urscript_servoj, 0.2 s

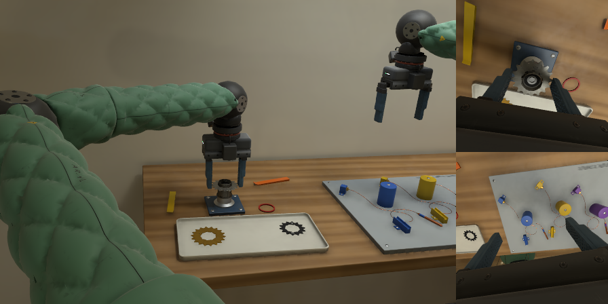R joints 111 56 -98 92 -78 99 -144, 813 -411 222, 0 0 -100, 0 -100 0, 110. L joints 100 24 -101 83 99 -84 52, 877 18 55, 0 0 -100, -11 -99 0, 67. Torso joints 503. Camera -32 322 521, 88 -30 -37, -31 -95 4
servoj([1.9354, 0.9781, -1.7076, 1.6104, -1.3675, 1.7230, -2.5067]) # right
rq_move(0) # right
servoj([1.7366, 0.4130, -1.7585, 1.4569, 1.7304, -1.4607, 0.9068]) # left
rq_move(100) # left
set_torso([0.503])

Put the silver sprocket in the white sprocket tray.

servoj([1.9344, 0.9784, -1.7080, 1.6110, -1.3682, 1.7217, -2.5067]) # right
servoj([1.7588, 0.4146, -1.7567, 1.4600, 1.7480, -1.4748, 0.9059]) # left
rq_move(125) # left
set_torso([0.504])
